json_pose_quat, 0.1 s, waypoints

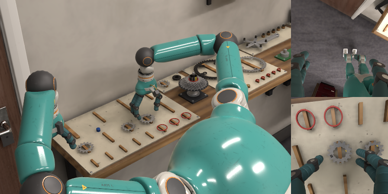R 461 -332 888, 1 2 -100, 43 90 2, 71, tips 0 -44 146, 12 44 147, -12 44 147. L 399 252 1105, 0 0 -100, 0 -100 0, 126, tips 0 75 145, 12 -74 147, -12 -74 147. Base. Camera -331 964 1913, 44 -72 -53, -87 -50 -5
{"right": {"position": [0.461, -0.332, 0.888], "rotation": [0.003, 0.219, 0.976, 0.011], "gripper": 0.071, "thumb": [0.000, -0.044, 0.146], "index": [0.012, 0.044, 0.147], "middle": [-0.012, 0.044, 0.147]}, "left": {"position": [0.399, 0.252, 1.105], "rotation": [0.000, 1.000, 0.000, 0.000], "gripper": 0.126, "thumb": [0.000, 0.075, 0.145], "index": [0.012, -0.074, 0.147], "middle": [-0.012, -0.074, 0.147]}, "base": [0.000, 0.000, 0.000]}

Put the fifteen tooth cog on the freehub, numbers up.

{"right": {"position": [0.462, -0.329, 0.861], "rotation": [0.001, 0.221, 0.975, 0.012], "thumb": [0.000, -0.045, 0.146], "middle": [-0.012, 0.043, 0.147]}}
